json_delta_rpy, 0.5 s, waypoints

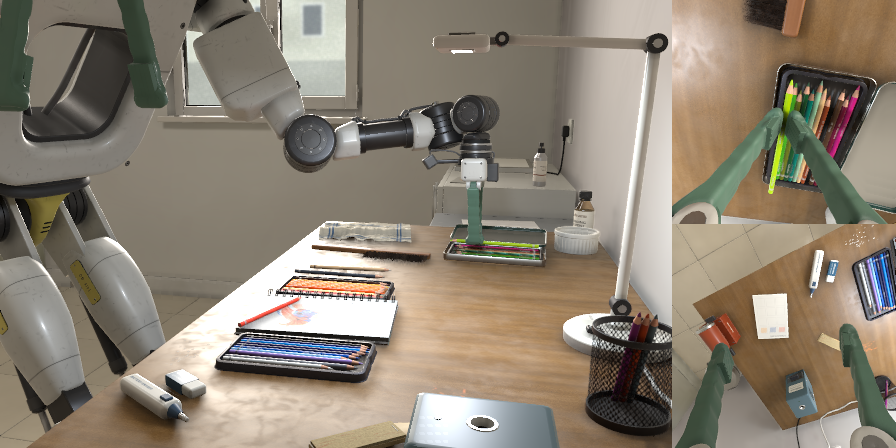R 520 -401 333, 0 0 -100, 0 100 0, 124. L 592 474 49, 5 -4 -100, -19 98 -5, 5. Camera 952 -764 332, -47 86 -20, 88 48 0

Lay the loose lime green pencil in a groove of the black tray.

{"right": {"position": {"x": 0.4, "y": 0.1, "z": 0.0}}, "left": {"position": {"x": -0.2, "y": 0.2, "z": -16.0}, "rotation": {"roll": 0.1, "pitch": 0.0, "yaw": 0.0}}}
